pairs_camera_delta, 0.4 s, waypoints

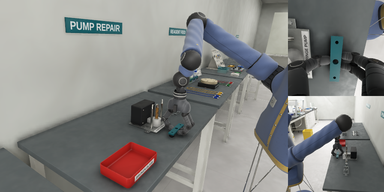R 161 176 967, -3 95 31, 84 19 -51, 23, tips 0 -25 158, 15 21 160, -15 21 160. Camera 1289, 4 -95 -31

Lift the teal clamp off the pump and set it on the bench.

position x=+0 y=+0 z=-1 rotation rx=+0.3 ry=+0.3 rz=+0.9 grip=+11 thumb thumb_x=+0 thumb_y=-7 thumb_z=+1 index index_x=+0 index_y=+7 index_z=+0 middle middle_x=+0 middle_y=+7 middle_z=+0
